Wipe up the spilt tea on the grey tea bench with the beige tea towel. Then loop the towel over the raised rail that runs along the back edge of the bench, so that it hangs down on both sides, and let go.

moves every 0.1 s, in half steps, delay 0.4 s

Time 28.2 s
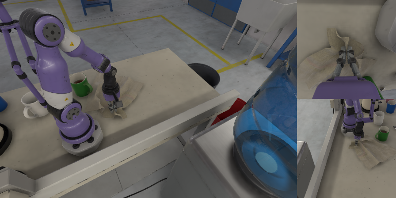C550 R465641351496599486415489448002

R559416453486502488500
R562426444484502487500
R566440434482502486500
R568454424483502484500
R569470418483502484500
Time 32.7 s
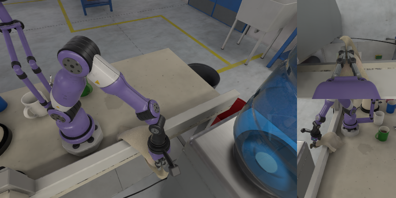C550 R516642290512597477412500453002

R500500500500500500540
R500500500500500500540
R500500500500500500540
R500502500500500500540
R500502500500500500540
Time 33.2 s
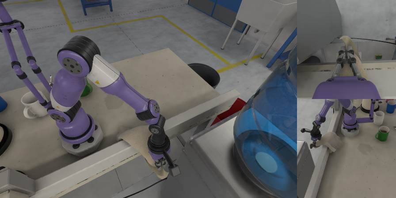C550 R516642291512597477412500453002

R500500500500500500539
hold
hold
hold
hold
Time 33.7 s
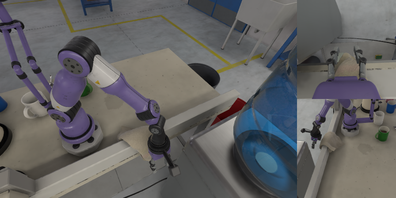C550 R516642290512597477412500453043

hold
hold
hold
hold
R500494500500500500503
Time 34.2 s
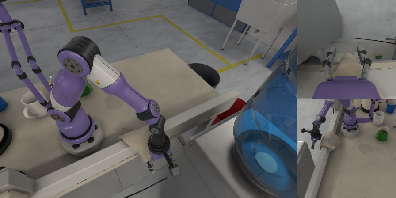C550 R516642290512597477412500453057

R498478504
R496456509500500500508
R492434514
R491418516500500500506
R490412518
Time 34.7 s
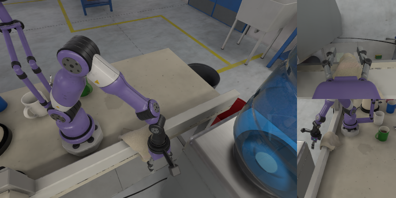C550 R516640291512597477412500453057

R487412521502500501505
R479416535
R469426548499500502503
R459442563
R450456573502500501503
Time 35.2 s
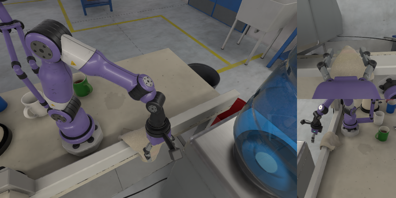C550 R513618296513597477412500452075

R448464578
R450468574
R461476557
R474484537
R488492519
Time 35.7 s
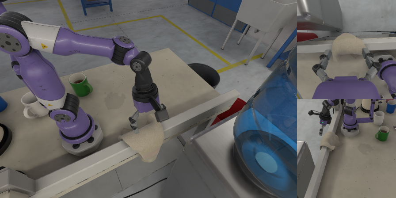C550 R503603311513596477412501452081

R495498507
hold
R500500500
hold
hold
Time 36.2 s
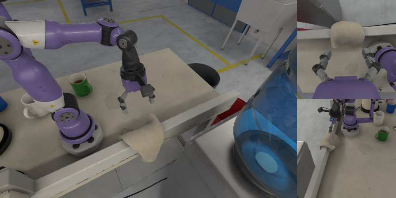C550 R496598322513597477412501452081

hold
hold
hold
hold
hold
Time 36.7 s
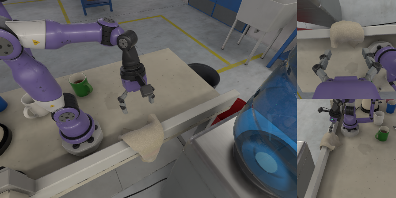C550 R496598322512597478412500452081

hold
hold
hold
hold
hold
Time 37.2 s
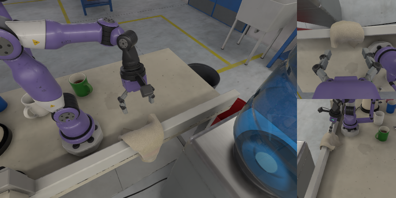C550 R496598322512597478412500452081

hold
hold
hold
hold
hold
